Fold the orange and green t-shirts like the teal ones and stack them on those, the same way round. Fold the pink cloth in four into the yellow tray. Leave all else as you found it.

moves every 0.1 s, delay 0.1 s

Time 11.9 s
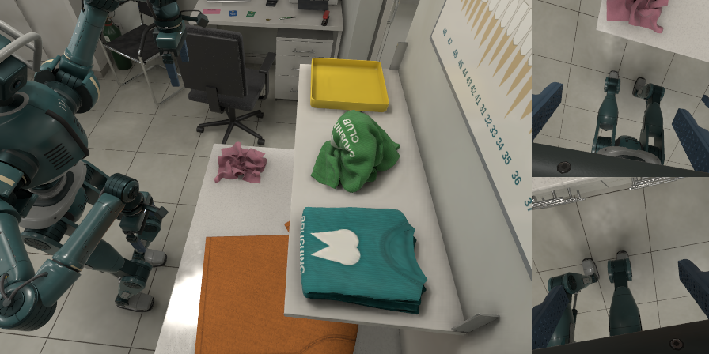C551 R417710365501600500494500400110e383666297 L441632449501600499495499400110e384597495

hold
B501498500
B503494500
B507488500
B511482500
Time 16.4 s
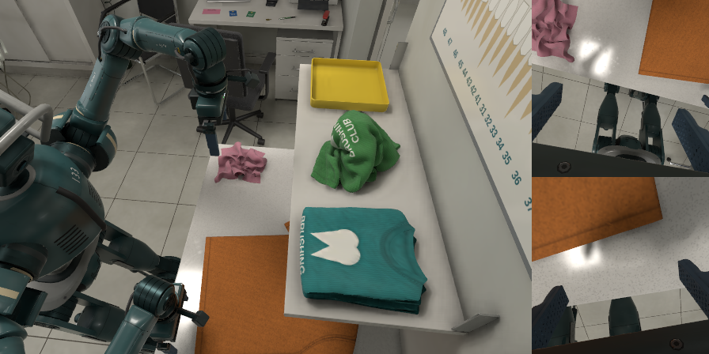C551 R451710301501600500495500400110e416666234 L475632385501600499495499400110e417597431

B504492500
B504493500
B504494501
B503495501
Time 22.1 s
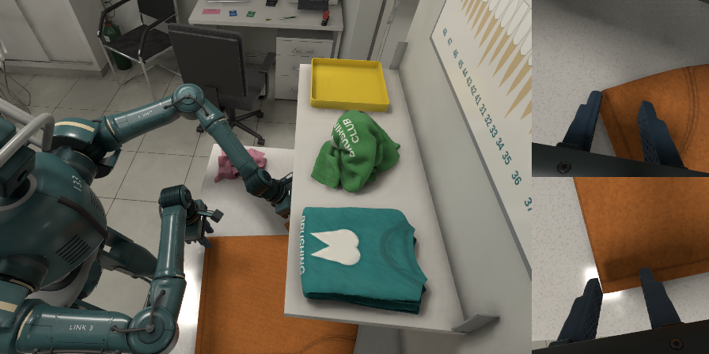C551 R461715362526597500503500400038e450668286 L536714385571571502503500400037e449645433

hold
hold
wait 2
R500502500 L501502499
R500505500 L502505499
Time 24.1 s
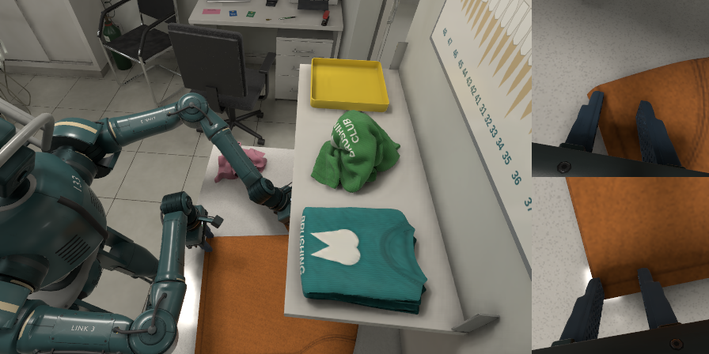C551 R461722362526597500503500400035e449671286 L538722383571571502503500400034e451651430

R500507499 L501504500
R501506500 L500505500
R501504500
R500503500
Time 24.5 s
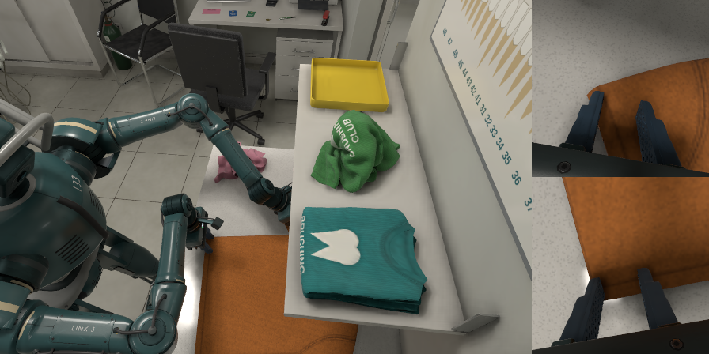C551 R461724362526597501503500400035e449672286 L539722383571570502503500400034e451651429

hold
hold
R500503499500499501495 L500505500500500501495
R500503498500499501490 L500505499500500501490
R500503498500500500500 L500505498
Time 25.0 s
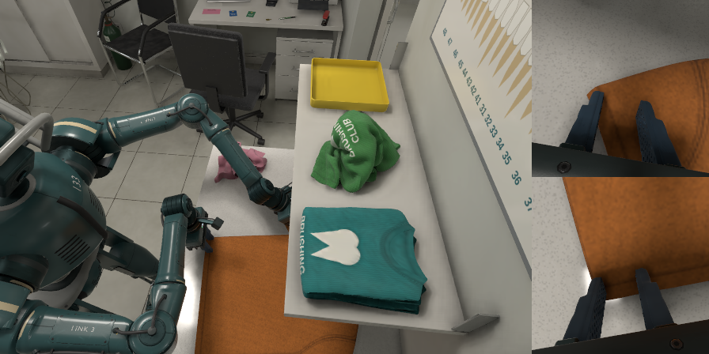C551 R461724361526597501503500400027e449672285 L539722383571570502503500400034e451651429

R500503498500500500495 L500505497501500501490
R500503497 L500504496
R500503497500500501495 L500504496
R501503497 L500504497500500501490
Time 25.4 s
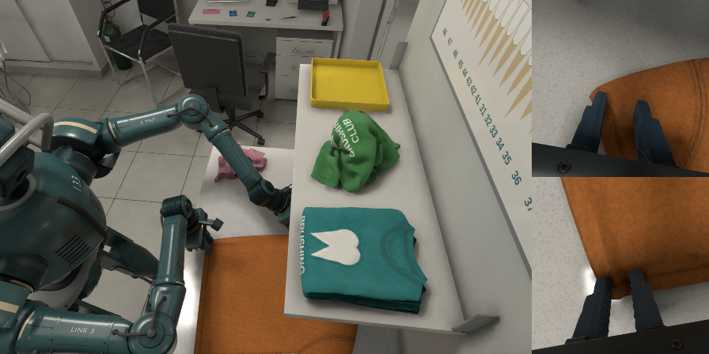C551 R461724361526596501503500400017e449672284 L539722382571570502503500400024e451651429

R500503497500500500495 L500504498500500500490
R500503497 L500504498500500500492
R500503497500500500497 L499504497500500501493
R500503497 L499504497
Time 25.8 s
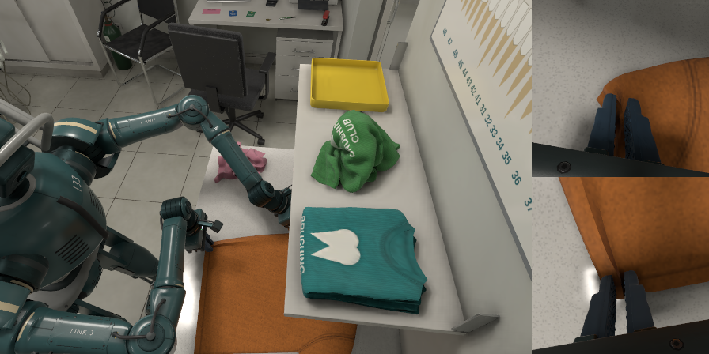C551 R461724360526596501503501400007e449672283 L539722381571570502503500400006e451651428

R500503497499500501495 L500504497500500501495
R500503497 L500504497
R500503497 L500504497
hold
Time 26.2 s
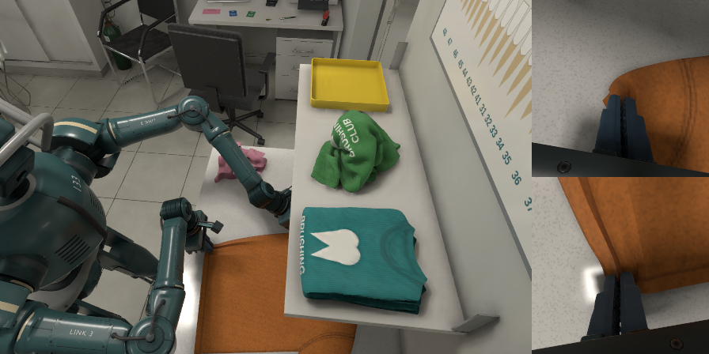C551 R461724359526597501503500400004e449672283 L539722381571570502503500400003e452651427

hold
hold
R500499499502500500500 L499500498500501500500
R500495498504500500500 L499495498501502498500
R500493498505500500500 L500489497501502497500
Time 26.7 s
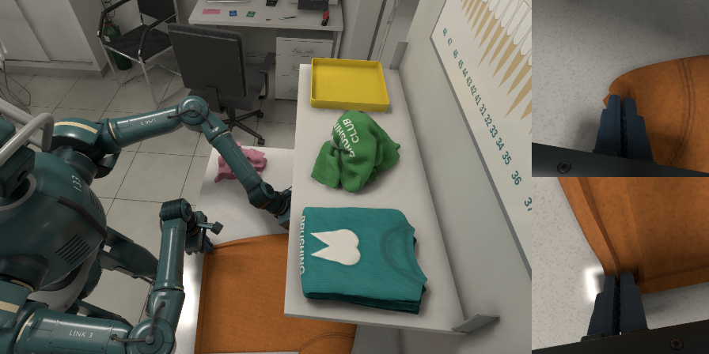C551 R461724358526596503503502400004e449672282 L539722380571570502503500400003e452651427

R500493499505500500500 L501485496501501497500e499489499
R500493499506500500500 L501482493501502496500
R500494497507500501500 L500482490502502496500
R500494495508500501500 L500481487502502496500
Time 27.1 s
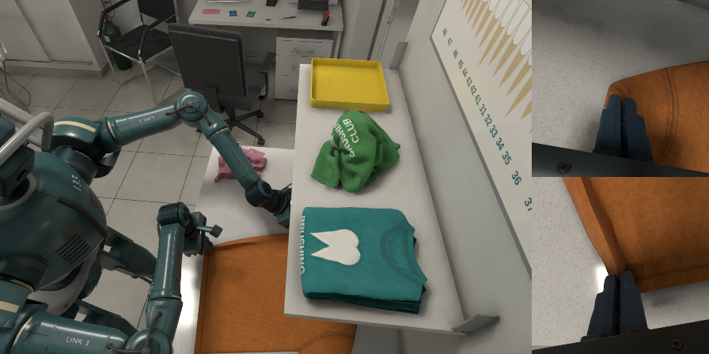C551 R461721358526596510503510401004e448671277 L539716378575566501500502400003e451648427

R500493494509500500500 L501480482502503496500
R500493493509500500500 L501481477502503496500
R500493492509500500500 L501482474502503496500
R500494490509500500500 L501483471502503496500
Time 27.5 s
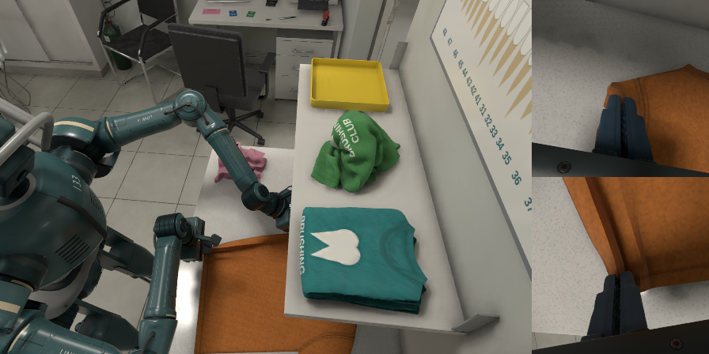C551 R461718355525594522503522403004e446673268 L539708370579562500497505400003e452644424

R500495489509500500500 L501485468502503497500
R500495488509500500500e487510475 L501489464502504498500
R500496488509500500500e486510475 L501492463502504499500
R500498488509500501500 L501497462502503499500
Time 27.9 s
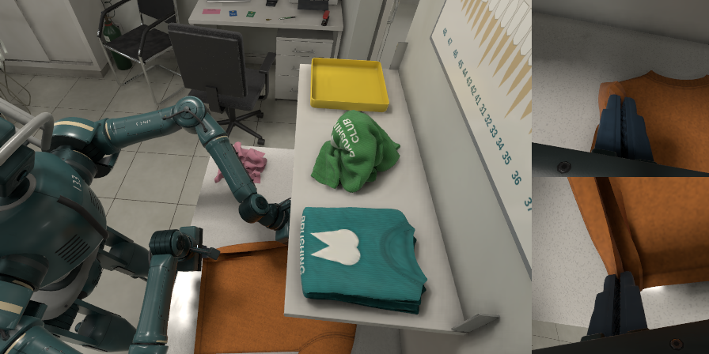C551 R461715350525591534503535406004e442675258 L539702356581559498492508401003e453643415

R500499488509500501500 L501500462502503499500
R500500488509500500500 L500504464502504500500
R500501489508500500500 L500507466502504500500
R500502490508500500500 L501510469503503500500
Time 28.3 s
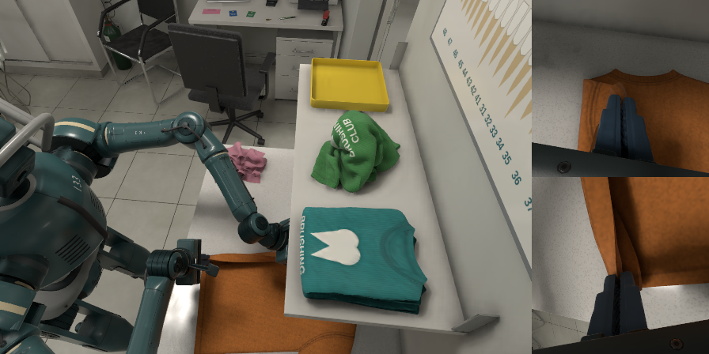C551 R461715345525586545503546411004e435679248 L540703341581559496487511401003e455645403

R500504491508500500500 L501513472503503501500
R501505492507500500500 L501514477502503501500
R500505493506500500500 L500516481502503501500
R500505495506500500500 L500517485502503501500
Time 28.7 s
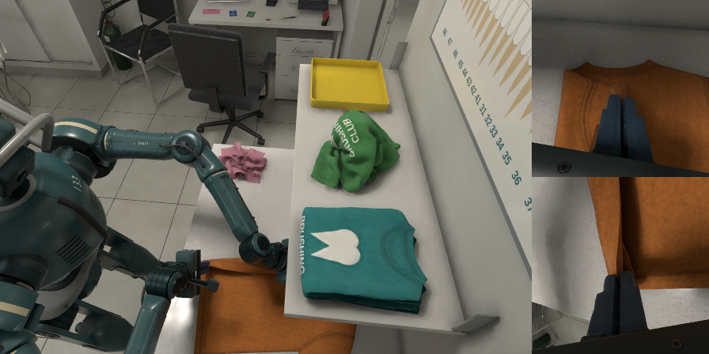C551 R462717341524581554503555416004e429681240 L540708330580560495483514402003e455650392

R500505496506500500500 L500517488502503502500
R500505498505500500500 L500516492502502502500
R500505498504500500500 L500515495502502502500
R500505499504500500500 L500514497
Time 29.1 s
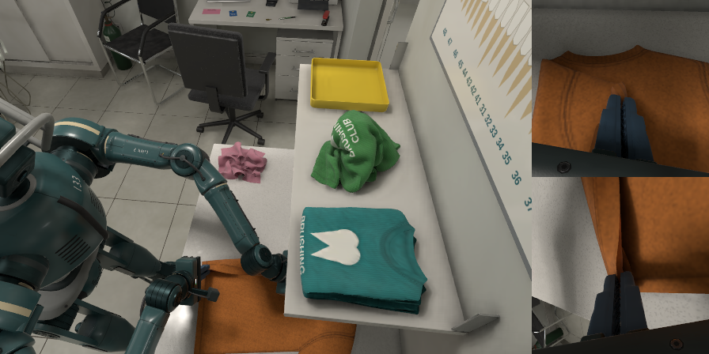C551 R462719340524576560503561421004e424683236 L540715325578562494480516404003e454656385

R500504500504500501500 L500511499501502501500
L500507500
hold
hold
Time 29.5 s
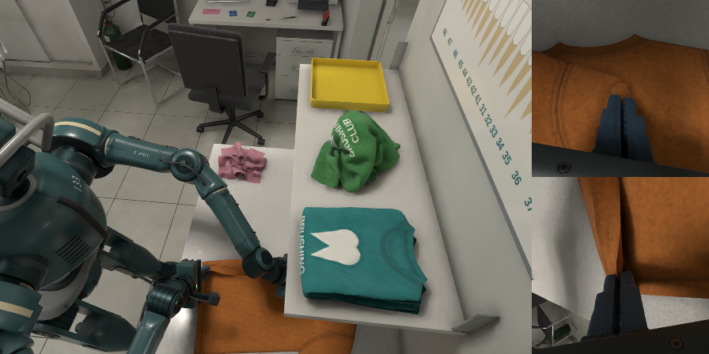C551 R462720340524574563502564424004e422685235 L540719325577563493477517404003e454659384

hold
R500501500 L500502495
R500501499500500500510 L500503491500500500510
R500501497500500500506 L499503489500500500508
R500499494500500500506 L500502490500500500511
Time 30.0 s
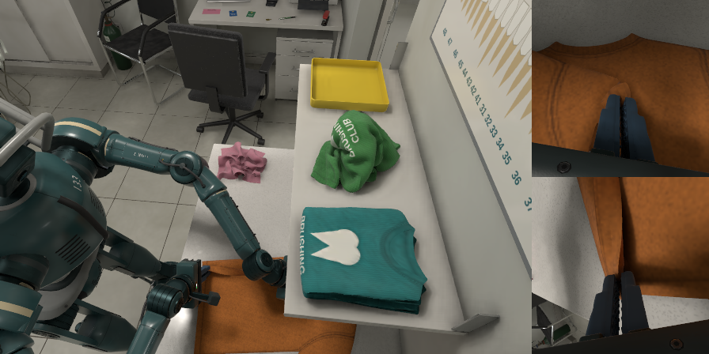C551 R462720340524574563502564423010e421685235 L540720323577563493477517404009e453660382

R500499493 L500501491
R500499493500500500515 L500501491500500500519
R500499493 L500501491
R500498493499500500500 L500501490500500500504
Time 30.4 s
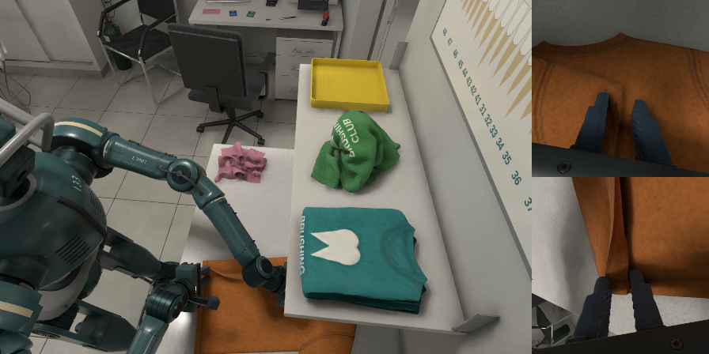C551 R462720337524574563502564423024e420684233 L540720319577563493477517404029e451662377

R500499490495500499500 L499500490
R500501488491500499504 L498499489
R500502487489500500500 L498499489
R501502487488500500500 L498499488500500500504
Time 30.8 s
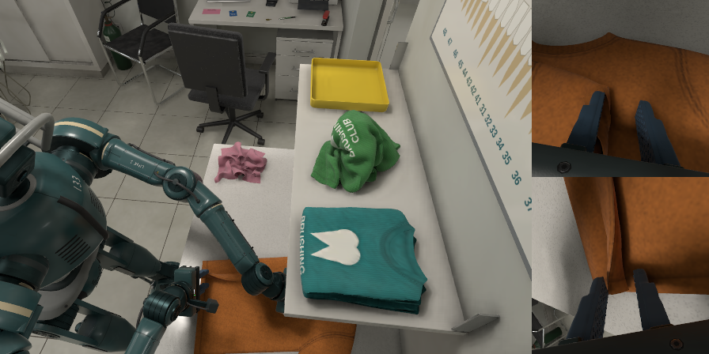C551 R462720333524578558503559419028e419682231 L540720315577563493477517404033e449664373

R500502487488500500500 L498499487
R500501487488500500500 L498499489
R500500492492500500500 L499500493
R500500497497500500503 L500500498
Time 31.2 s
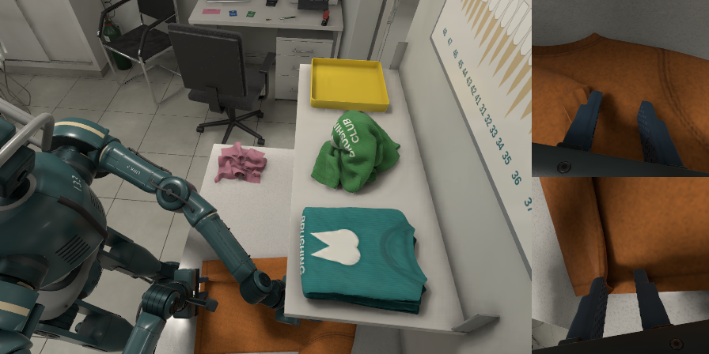C551 R462720328525586544503545411028e422679233 L539720310577563493477517404037e446667366

hold
hold
hold
hold
R499501499495500501500 L500491503497500501493
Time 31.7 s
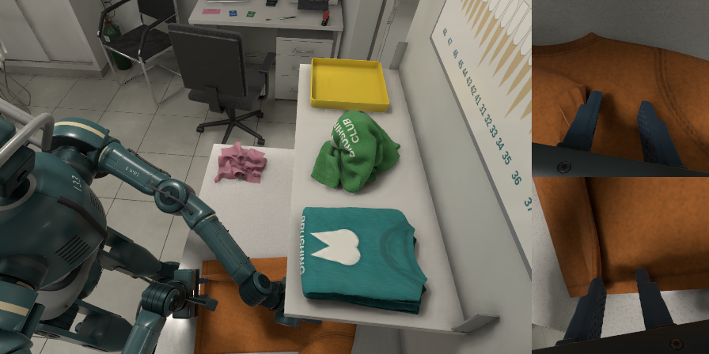C551 R462720327525588542503542409031e423678233 L539720309577563493477517404037e446667365

R499501497489500502500 L499482507494500502485
R499501496486499502500 L499480512492500502500
R499501495485499502500 L498486513492500502490
R498501493486499502500 L500492517495500501500
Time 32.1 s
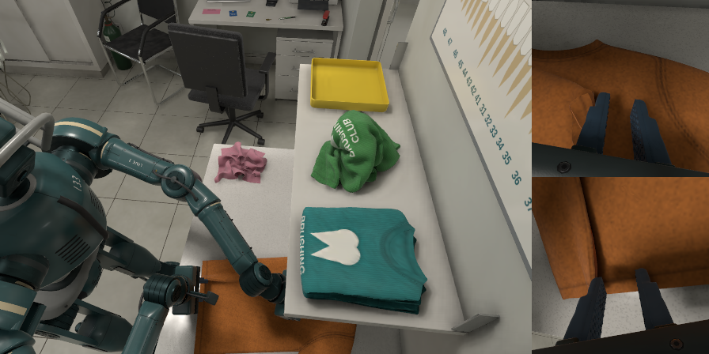C551 R461721326523592531503531405031e427676237 L539714312576564489477510403022e450660374

R499501492488499502500 L501498522498500501494
R499502490492500502500 L502501528
R499503488 L502502529500500500497
R499503486 L502504526
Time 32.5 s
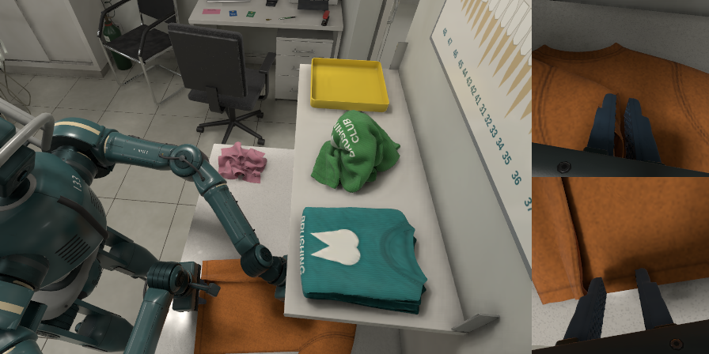C551 R461721323521597516503515401031e432674241 L539712319575564486477505403011e454655386

R499502486 L501508520
R499499487 L501514513
R500497488 L500520506
R500496489 L500516494
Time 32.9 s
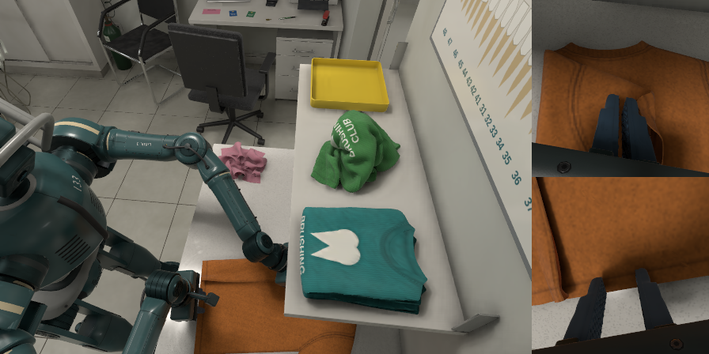C551 R461722318520597514503514401031e428673237 L539715329576564486477505403006e455655394

R500496490 L500507481
L499501473
R501499498 L499500471
L499501473
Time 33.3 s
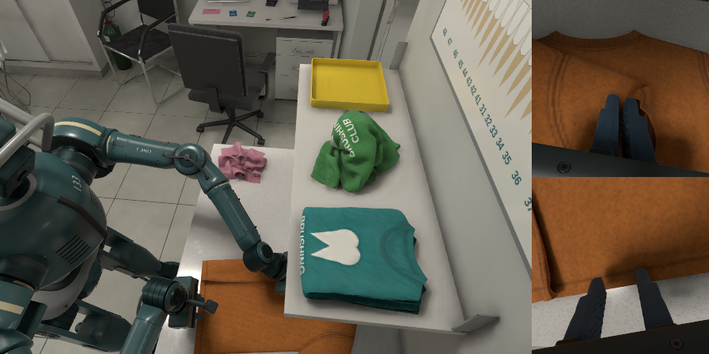C551 R461720313520597514503514401031e426672234 L539720323575564486477505403006e454659387

L499501476
L499501478
L500501480
L500501487
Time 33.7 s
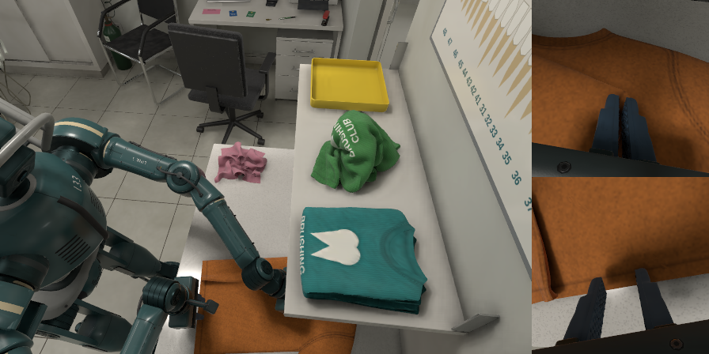C551 R461720313520597514503514401031e426672234 L539720313575564486477505403006e451664376

L500500495
hold
hold
R499495488499500498500 L495494504500500501504
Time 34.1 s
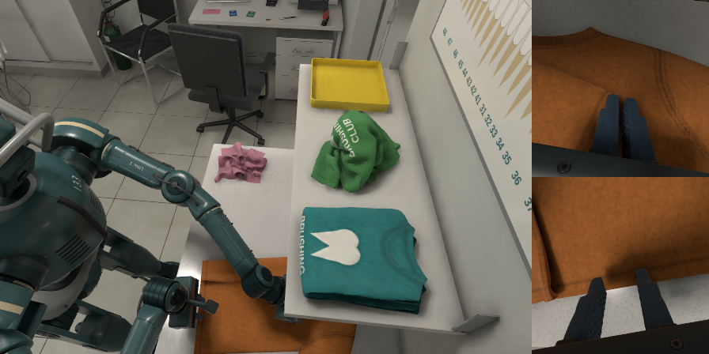C551 R461720313520597514503514401031e426672234 L539720310575564486477505403006e449666371

R499490476498500497500 L490489510500499503505
R500485468497500496500 L486484514499499503500
R501485466497500496500 L482483514499499504503
R502485463496500496500 L480482514499499504500
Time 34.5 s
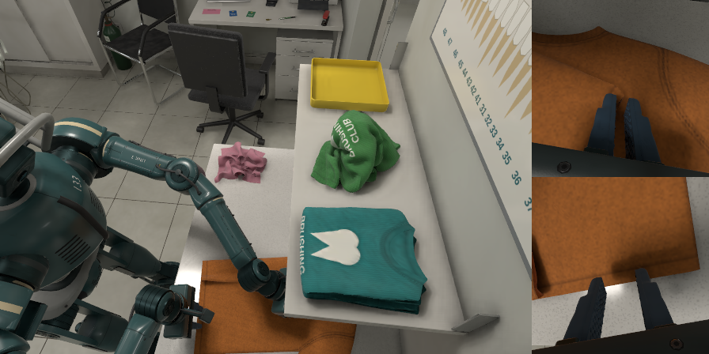C551 R461718307523597513503512401031e420669228 L537717312574566486478505403011e452659379

R504484462496500495500 L478482513499499505504
R506485463496501494500 L476485512500499506500
R507487465495501494500 L474488510500498506503
R510491468495501494500 L470492507500498506500
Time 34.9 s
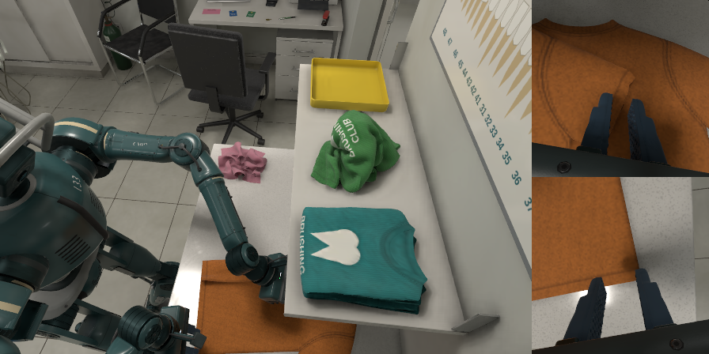C551 R463710289531595507503506400031e408665220 L527709318569571486479502402018e454649390

R513494472496500493500 L467496505500498507503
R520497476497500492500 L464500502501498509500
R529498478499500490500e490497496 L461501499501498510500
R541500480500500488500e497500499 L458502496502498510500
